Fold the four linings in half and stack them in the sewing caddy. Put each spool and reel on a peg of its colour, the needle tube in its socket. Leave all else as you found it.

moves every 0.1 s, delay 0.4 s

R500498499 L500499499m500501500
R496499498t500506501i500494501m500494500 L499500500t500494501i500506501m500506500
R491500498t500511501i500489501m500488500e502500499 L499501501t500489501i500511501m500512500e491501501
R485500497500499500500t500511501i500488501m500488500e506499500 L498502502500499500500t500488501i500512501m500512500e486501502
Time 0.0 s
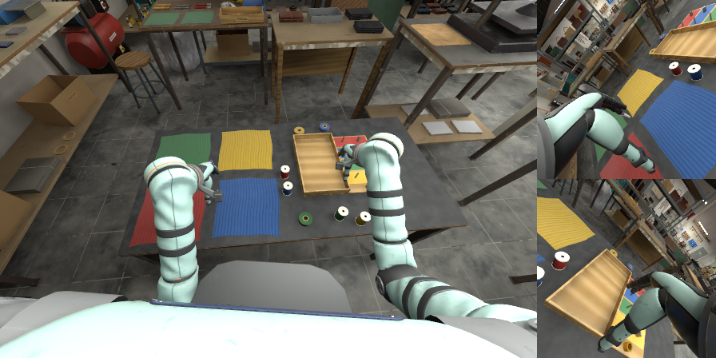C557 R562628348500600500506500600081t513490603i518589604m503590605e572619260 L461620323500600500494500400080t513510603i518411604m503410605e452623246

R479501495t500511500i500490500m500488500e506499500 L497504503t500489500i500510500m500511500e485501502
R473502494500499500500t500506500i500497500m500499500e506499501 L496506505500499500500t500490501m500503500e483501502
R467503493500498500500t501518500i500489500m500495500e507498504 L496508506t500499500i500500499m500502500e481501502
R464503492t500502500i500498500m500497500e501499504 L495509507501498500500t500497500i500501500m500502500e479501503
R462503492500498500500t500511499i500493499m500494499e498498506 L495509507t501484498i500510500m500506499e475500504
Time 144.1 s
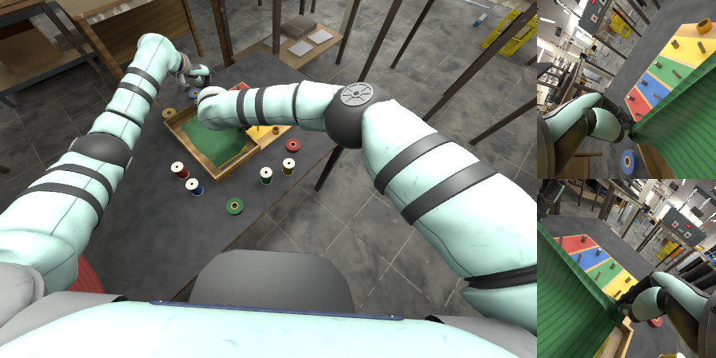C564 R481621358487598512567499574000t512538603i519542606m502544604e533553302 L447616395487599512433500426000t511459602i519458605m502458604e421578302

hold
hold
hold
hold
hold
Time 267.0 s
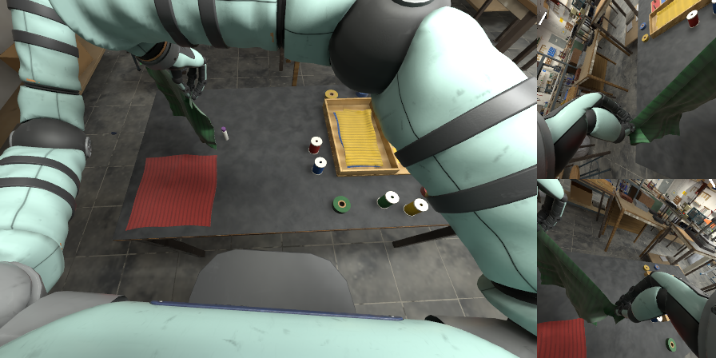C564 R460571338476597501566515573000t513533605i518540605m503538605e527525298 L427571374476597501434484427000t514460602i517451604m503459605e409568302

hold
hold
Rt505535479
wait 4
B500500498
B501499490
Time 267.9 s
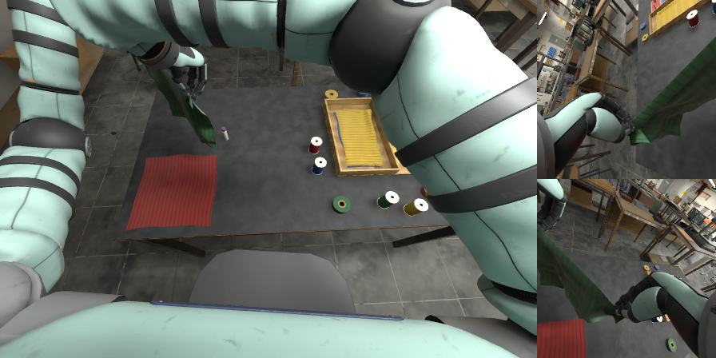C564 R460571338476597502566515573000t513533605i518540605m503538605e527525298 L426571374476597501434484427000t514460602i517451604m503459605e409568302

B502498479
B503496467
B504495456
B505494447
B506494439
B506493432
B506492427
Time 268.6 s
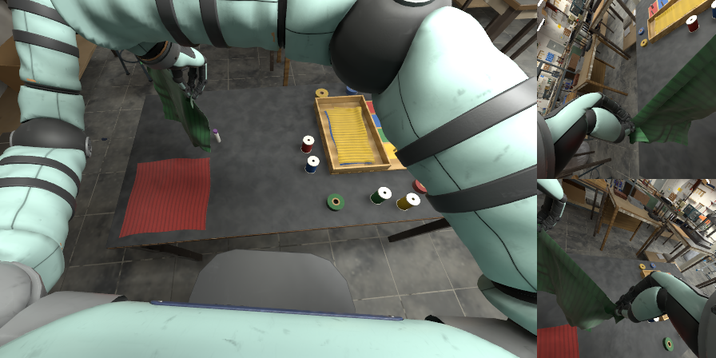C564 R461571338476597502566515573000t513533605i518540605m503538605e528525299 L427571374476597501434484427000t514460602i517452604m503459605e410568302

B507492425
B507492424
B506492425
B506492428
B506492433
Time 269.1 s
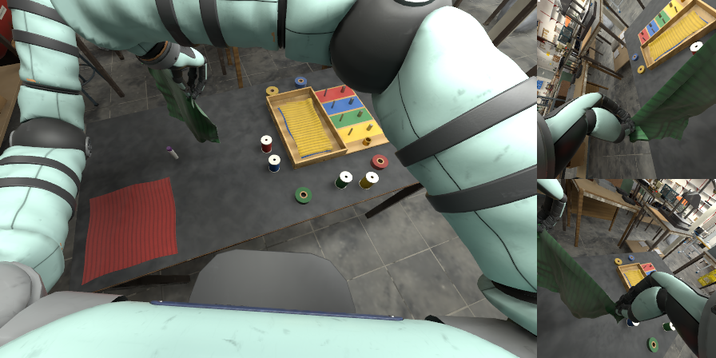C564 R461571338476597501566515573000t513533605i518540605m503538605e528525298 L427571374476597501434484427000t514460602i517452604m503460605e409568301

R501499497 B506493440
B505495449
B504496458
B503497469
B502498481
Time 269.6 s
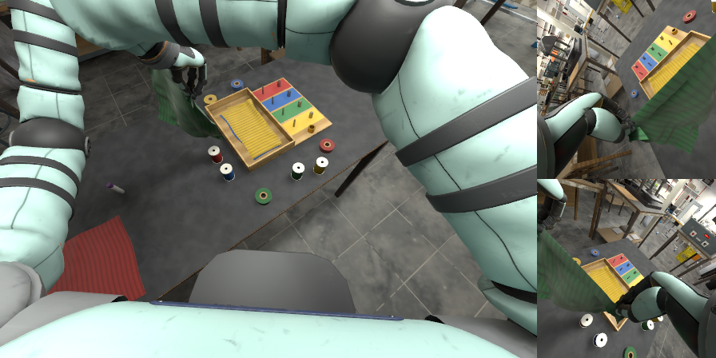C564 R460571338476597501566515574000t513533605i518540605m503538605e527525298 L426571374476597501434484427000t514460602i517452604m503460605e409568301

hold
hold
hold
R501498499 B500500500
L502498499
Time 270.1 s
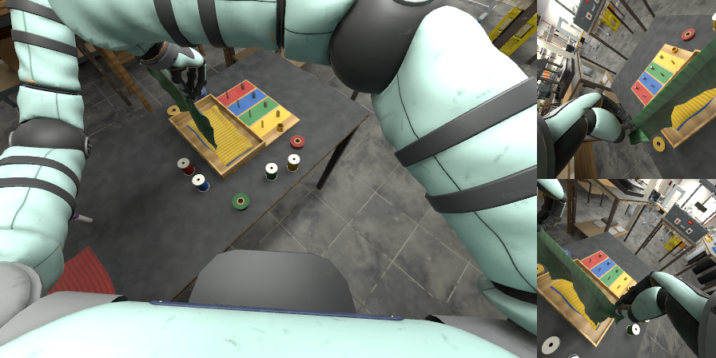C564 R460570338476597502566515573000t513533605i518540605m503538605e527525298 L426571374475597501434484427000t514460602i517452604m503460605e408568301

hold
R502500498
hold
hold
hold
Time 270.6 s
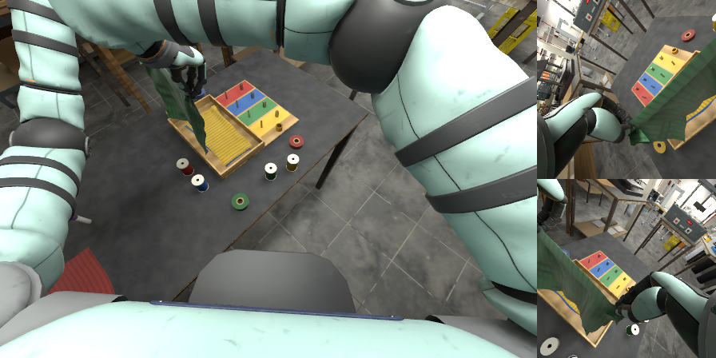C564 R460570338476597502566515573000t513533605i518540605m503538605e527525298 L427571374476597501434484427000t514460602i517452604m503460605e409568302

hold
hold
hold
hold
hold
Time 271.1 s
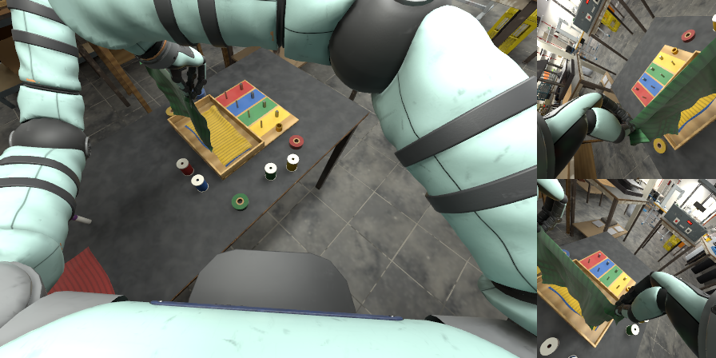C564 R460570338476597502566515574000t513533605i518540605m503538605e527525298 L427571374476597501434484427000t514460602i517452604m503460605e409568302

hold
hold
hold
hold
hold
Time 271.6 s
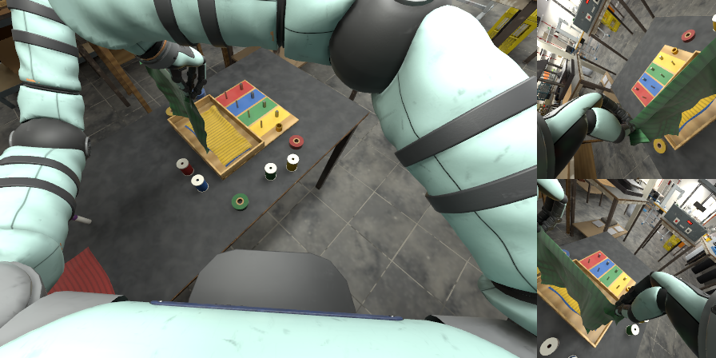C564 R460570338476597502566515573000t513533605i518540605m503538605e527525298 L427571374476597501434484427000t514460602i517452604m503460605e409568302

hold
hold
hold
hold
hold
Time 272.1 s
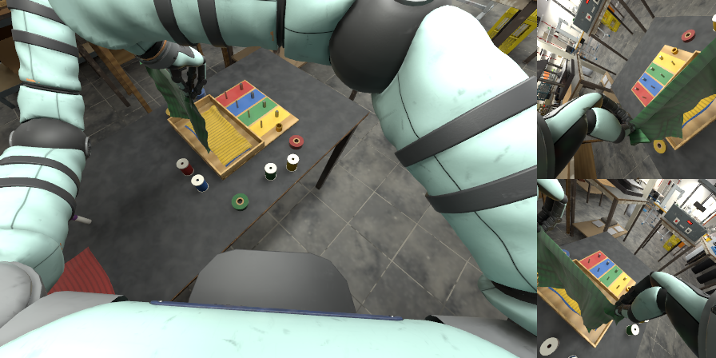C564 R460570338476597502566515573000t513533605i518540605m503538605e527525298 L427571374476597501434484427000t514460602i517452604m503460605e409568302

hold
hold
hold
hold
hold
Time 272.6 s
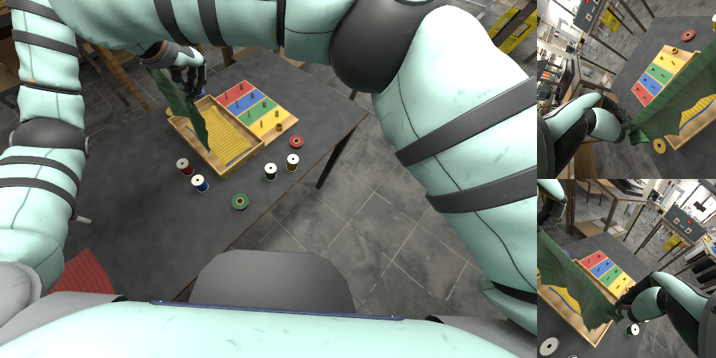C564 R460570338476597502566515573000t513533605i518540605m503538605e527525298 L427571374476597501434484427000t514460602i517452604m503460605e409568302

hold
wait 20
Re499510502
Re499517503
R501501500 L500499500
R501504503500499500500 L499502502500499500500
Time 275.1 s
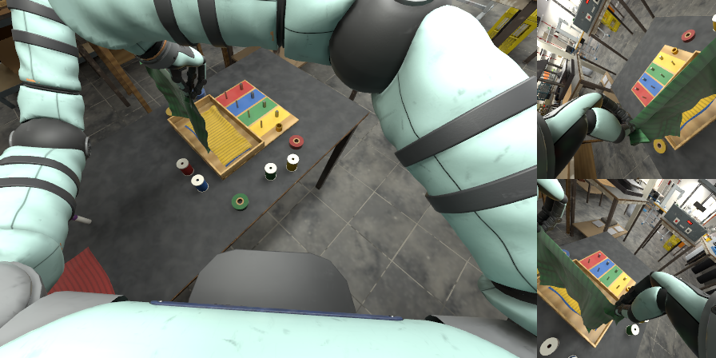C564 R460570338476597502566515573000t513533605i518540605m503538605e527525298 L427571374476597501434484427000t514460602i517452604m503460605e409568302

R501509504 L500506503
R503512503 L502510502
R504515501 L503514501
R503517500 L503515501
R503517499 L502516500
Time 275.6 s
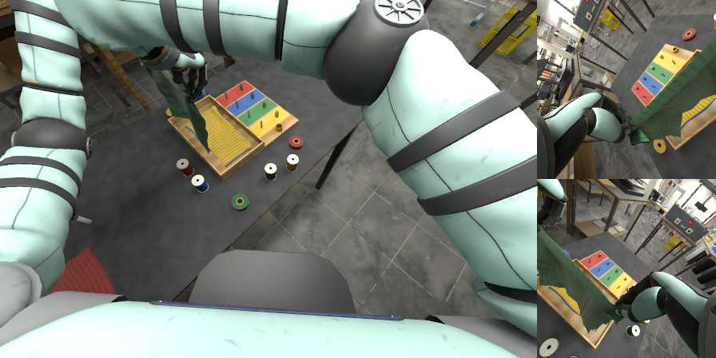C564 R460572339476597501565516574000t513533605i518540605m503538605e527529299 L426572375476597501434484426000t514460602i517452604m503460605e409568302

R502517499 L501516499
R500516497 L500514498
R499515495 L498513496
R496513493e495501497 L496511493
R494511492e493500496 L494510491
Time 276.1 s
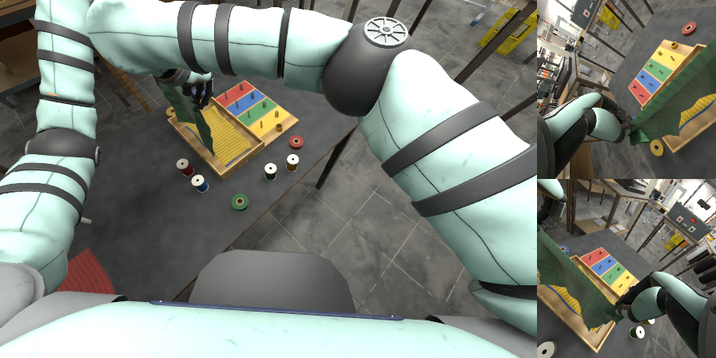C564 R461581340476597501566515574000t513533605i518540605m503538605e528534300 L427581376476597501434484426000t514460602i517452604m503460605e410573300

R494509491e493507497 L494508492
R496508492 L495507493
R499508495 L497506496
R501508498 L501506499
R505509502e500501500 L505507502
